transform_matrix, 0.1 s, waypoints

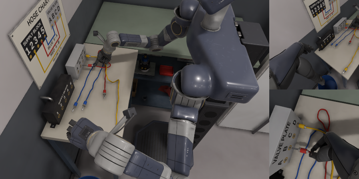R 542 -189 59, 50 49 -71, 0 -82 -57, 0, tips 16 36 126, 16 53 126, 6 45 63, -10 43 56, -22 42 51. L 377 369 324, 3 -27 -96, -91 40 -14, 96, tips 15 12 123, 21 -106 124, 4 -106 125, -13 -107 122, -28 -104 102. Base. Camera 236 620 909, 4 -61 -79, -99 -13 5
right matrix: 0.864 -0.005 0.503 0.542 -0.291 -0.821 0.492 -0.189 0.411 -0.571 -0.711 0.059; gripper: 0.000; thumb: 0.016 0.036 0.126; index: 0.016 0.053 0.126; middle: 0.006 0.045 0.063; ring: -0.010 0.043 0.056; little: -0.022 0.042 0.051
left matrix: -0.422 -0.906 0.025 0.377 -0.875 0.399 -0.274 0.369 0.238 -0.138 -0.961 0.324; gripper: 0.096; thumb: 0.015 0.012 0.123; index: 0.021 -0.106 0.124; middle: 0.004 -0.106 0.125; ring: -0.013 -0.107 0.122; little: -0.028 -0.104 0.102
base: 0.000 0.000 0.000

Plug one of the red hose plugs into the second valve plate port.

right matrix: 0.864 -0.004 0.503 0.549 -0.290 -0.821 0.492 -0.187 0.411 -0.571 -0.710 0.056; thumb: 0.018 0.062 0.116; index: 0.021 0.030 0.116; ring: -0.011 0.043 0.055; little: -0.021 0.041 0.051
left matrix: -0.422 -0.906 0.026 0.377 -0.875 0.399 -0.274 0.369 0.238 -0.138 -0.961 0.324
base: 0.000 0.000 0.001
